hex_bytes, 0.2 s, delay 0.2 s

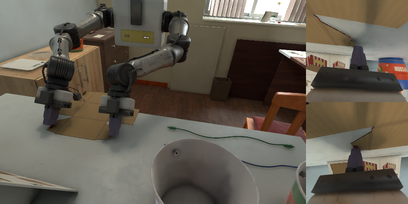R -317 367 456, -13 82 -56, 98 3 -20, 0. L -102 362 413, -8 82 -57, 98 -4 -19, 0. Base. Camera 1250, 2 52 85, 100 -5 0

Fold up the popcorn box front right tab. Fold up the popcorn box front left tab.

800800800800800800FDE80B7C680C800800800FFF800800800
